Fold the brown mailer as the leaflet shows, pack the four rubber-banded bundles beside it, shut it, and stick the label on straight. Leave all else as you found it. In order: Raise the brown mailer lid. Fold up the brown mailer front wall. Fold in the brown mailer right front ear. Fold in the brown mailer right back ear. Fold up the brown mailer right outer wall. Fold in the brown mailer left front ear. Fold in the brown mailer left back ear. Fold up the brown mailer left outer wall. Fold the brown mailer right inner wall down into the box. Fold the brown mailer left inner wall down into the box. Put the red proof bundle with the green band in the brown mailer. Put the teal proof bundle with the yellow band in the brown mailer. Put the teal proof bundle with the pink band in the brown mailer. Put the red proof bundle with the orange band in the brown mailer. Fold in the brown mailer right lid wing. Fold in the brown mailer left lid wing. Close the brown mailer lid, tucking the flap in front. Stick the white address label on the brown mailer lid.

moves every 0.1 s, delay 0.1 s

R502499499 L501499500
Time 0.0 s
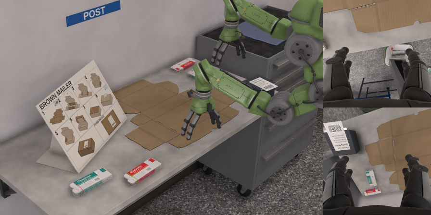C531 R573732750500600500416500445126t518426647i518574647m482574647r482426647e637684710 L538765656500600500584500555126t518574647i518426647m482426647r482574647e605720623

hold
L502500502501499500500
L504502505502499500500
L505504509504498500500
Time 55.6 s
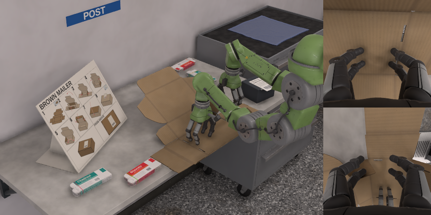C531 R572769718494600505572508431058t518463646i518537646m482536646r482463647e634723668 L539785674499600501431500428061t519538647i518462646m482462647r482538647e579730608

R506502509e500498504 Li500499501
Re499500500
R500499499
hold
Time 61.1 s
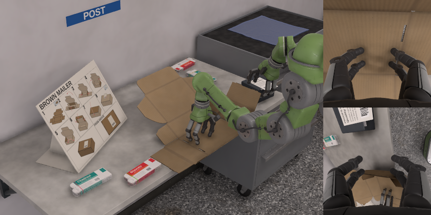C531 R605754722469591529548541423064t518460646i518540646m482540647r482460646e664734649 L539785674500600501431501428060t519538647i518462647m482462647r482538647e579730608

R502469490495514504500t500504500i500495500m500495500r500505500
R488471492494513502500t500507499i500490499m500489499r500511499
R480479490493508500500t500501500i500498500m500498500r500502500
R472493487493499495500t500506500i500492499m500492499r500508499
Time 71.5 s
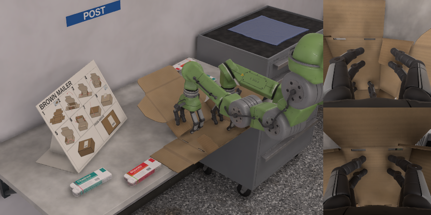C531 R567785699500600500572500431050t518467647i518533647m482533647r482467647e633728660 L526776680496600504429494570060t519538647i518462646m482462647r482537647e572718614

Ri500499500m500502500 L494478473r500501500
L486476464
L477485463
L469497466
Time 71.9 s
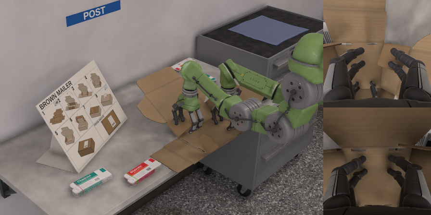C531 R567785699500600500572500431050t518467647i518533647m482533647r482467647e633728660 L523770672495600505429493570060t519538647i518462646m482462647r482537647e572719608

L468505472
L480506484
L493502495499500500500
hold
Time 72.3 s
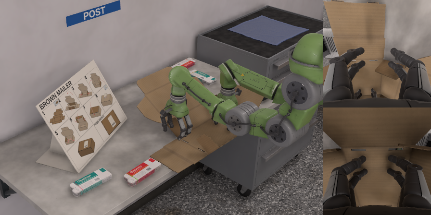C531 R567785699500600500572500431050t518467647i518533646m482533646r482467647e633728660 L512771661496600505429494570060t519538647i518462646m482462647r482537647e568719603

hold
hold
L502498485505500505500t499501500i500498500m500499500r500502500
Ri500499501 L503495469510500510500t499503500i500497500m500497500r500504500
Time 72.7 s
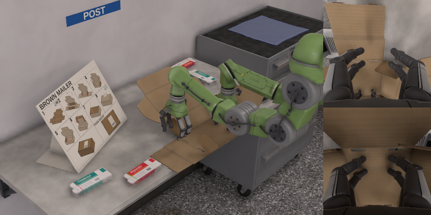C531 R567785699500600500572500431050t518467647i518533646m482533646r482467647e633728660 L512770661496600504429494570060t519538647i518462646m482462647r482537647e568719604

Rm500501501 L505495459513500513500r500503500
Ri500498501 L504494459513500513500t500502500
Rm500501501 L504497461512500513500
L504499463511499512500
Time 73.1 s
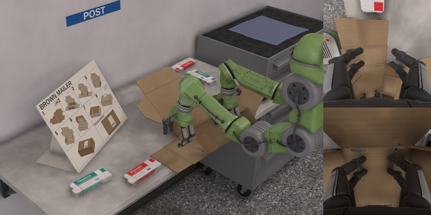C531 R567785699500600500572500431049t518467647i518533647m482533647r482466647e633728660 L513768647480596521432471567065t518541647i518460646m482460647r482540647e581730586

L504507464509499510500
Rr500496501 L503515465507500507500
L502527467504500504500
L501535470502500502500
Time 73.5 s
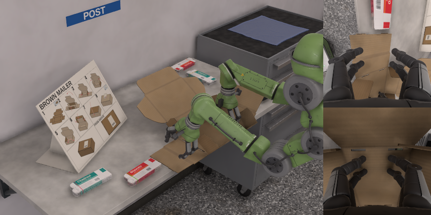C531 R567785699500600500572500431049t518467647i518533647m482533647r482466647e633728660 L514770632466588533437453562065t518541647i518460646m482459647r482540647e596738571

Rm500502501 L499538481
L496533494
L489520507
Rr500497501 L484505514
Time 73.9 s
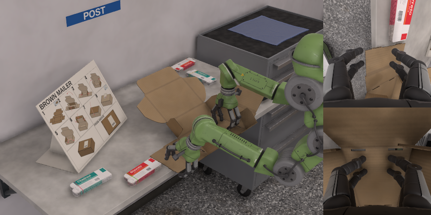C531 R567785699500600500572500431049t518467647i518533647m482533647r482466647e633728660 L514785624465587535438451561065t518541647i518460646m482459647r482540647e603742567

Ri500500501m500503501 L487490510500499500500
L493478502500498499500
Rm500502500 L498466498500497498500
L500458499500496497500
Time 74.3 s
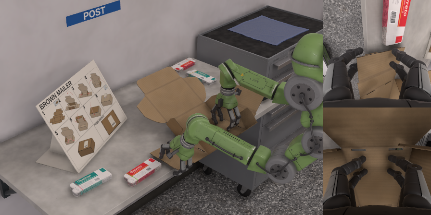C531 R567785699500600500572500431050t518467647i518533647m482533647r482467647e633728660 L508782627465587535437451560065t518541647i518460646m482458647r482540647e597741570

L503455503500495496500
Ri500499500 L507455508500493495500
L514458513500491493500
L520461518500490492500m500502499
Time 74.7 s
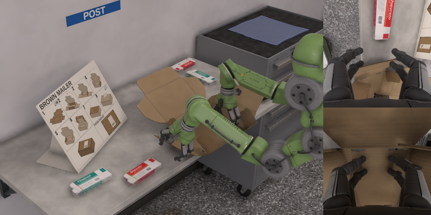C531 R567785699500600500572500431050t518467647i518533647m482533647r482467647e633728660 L509765628467589532430454555065t518541647i518460646m482458647r482540647e593737572

L524467523501489492500
L527472526501488493500
L531479529500488492500m500502500
Rr500496500 L532485531499488492500
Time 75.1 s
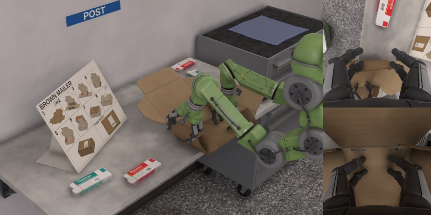C531 R567785699500600500572500431050t518467647i518533646m482534646r482467647e633728660 L519751636471591528418461542065t518541647i518460646m482459646r482540647e590731577

Rm500501501 L533492532499489492500
L533498531499489493500m500501501
Rr500497501 L529503526499491494500
L521505518499494496500
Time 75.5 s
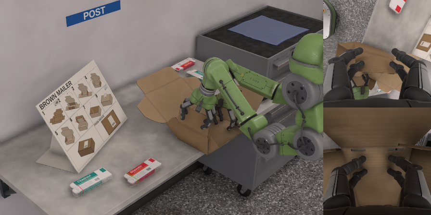C531 R567785699500600500572500431050t518467647i518533646m482533646r482466646e633728660 L532747649476594523409470528065t518541647i518460646m482460646r482540647e589727584

L498501497500501500500
L475496476502508504500m500499500
L462498464502512507500m500498500
L460505463501514509500
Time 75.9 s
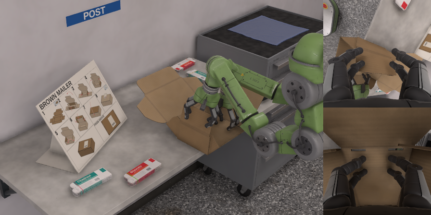C531 R567785699500600500572500431050t518467647i518533646m482533646r482467646e633728660 L532748649477595523409471528065t518541647i518460646m482461647r482540647e589728584

Ri500500501 L463516465500514509500m500498500
Rr500498501 L467522470500513508500
L480517481500508505500
L493506493500503503500
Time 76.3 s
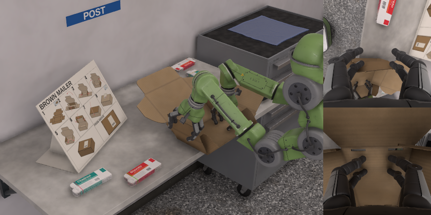C531 R567785699500600500572500431049t518467647i518533646m482533647r482466646e633728660 L517753635472591529420461545065t518541647i518460646m482459647r482540647e589732577

Rm500501501
hold
hold
hold
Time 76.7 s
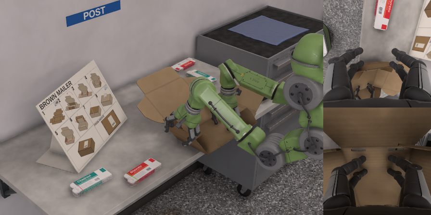C531 R567785699500600500572500431050t518467647i518533647m482533647r482467646e633728660 L515755633470591530422459547065t518541647i518460646m482459647r482540647e590733576

Rr500498501 L509493486500498499500t500505500i500494500m500495500r500506500
L517485475501495498500
L517471484504487496500
L512463504506479493500
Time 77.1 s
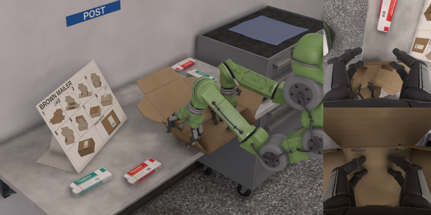C531 R567785699500600500572500431050t518467647i518533647m482534647r482467647e633728660 L518752628470591530420459544073t518545647i518456646m482456647r482544647e593733573

Rr500498501 L507470523503476491500
L504487533500475489500
L502501541497476488500
L502508544496476488500
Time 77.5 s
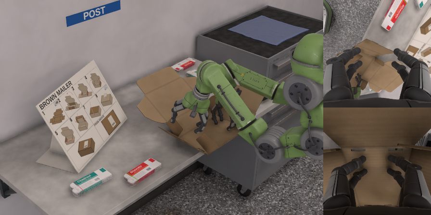C531 R567785699500600500572500431049t518467647i518533647m482533647r482466647e633728660 L522741634472593524406468515076t518546647i518454646m482454647r482546647e588727579

Rr500498501 L502511545496476488500
Rr500498501 L502512545496476488500
L501512545496477488500
L501512545496477488500
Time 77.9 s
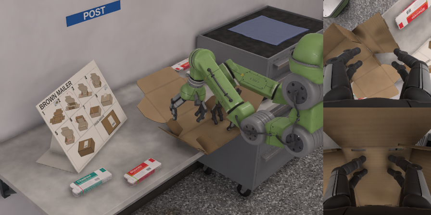C531 R567785699500600500572500431050t518467647i518533647m482533647r482467647e633728660 L522745652483598510403485482076t518546647i518454646m482454647r482546647e578720595

L500515543497476489500
Rm500501500 L498519540498475490500e481486534
Rm500499500 L495528532499473494500
Rm500499500 L492536524500474497500
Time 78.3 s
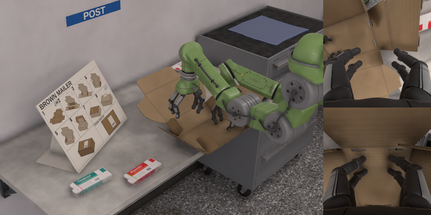C531 R567785699500600500572500431050t518467647i518533647m482534647r482467647e633728660 L523752670497600501413498450076t518546647i518454646m482454647r482546647e569713611

Ri500499500r500498500 L494538513501482499500
L497531505502491500500
L499519501
hold
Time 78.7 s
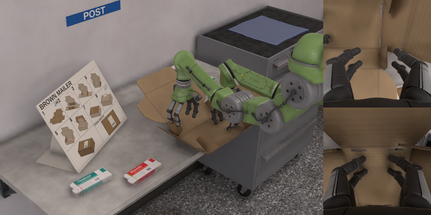C531 R567785699500600500572500431050t518467647i518533646m482534646r482467646e633728660 L520765676501600499430500429076t518546647i518454646m482454647r482546647e566716616

L499501500
hold
Lm500510500r500492500
Lm500512501r500488501
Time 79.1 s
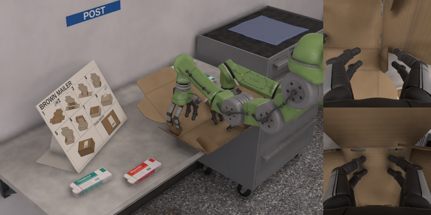C531 R567785699500600500572500431050t518467647i518533646m482533646r482467646e633728660 L520767676500600500430500429076t518546647i518454646m482454647r482546647e566717616

Rr500499501 Lm500516499r500484499
Lm500516498r500484498
Lm500515497r500485497
Lm500515496r500485496
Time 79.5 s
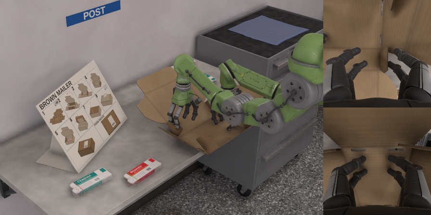C531 R567785699500600500572500431050t518467647i518533646m482533646r482467646e633728660 L520767676500600501430500429076t518546647i518454646m482470646r482531646e566717616

Lm500515495r500485495
Ri500500501m500499501 Lm500514495r500486495
Lm500513494r500487495
Lm500512495r500488496
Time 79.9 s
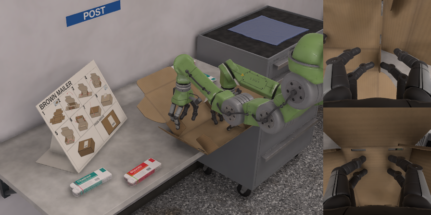C531 R567785699500600500572500431050t518467647i518533646m482533646r482467646e633728660 L520767676500600501430500429076t518546647i518454646m482488641r482513641e566717616

Rr500499501 Lm500511495r500489496
Lm500511495r500489495
Lr500488494
L502500499
Ri500499501 L510500492
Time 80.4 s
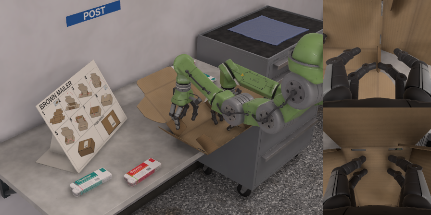C531 R567785699500600500572500431050t518467647i518533647m482533647r482467647e633728660 L520767676500600501430500429076t518546647i518454646m482494639r482508640e566717616

Rr500499501 L519502486m500511494
Ri500499501 L523505483r500489495
Rm500498500 L523509483
L521514484
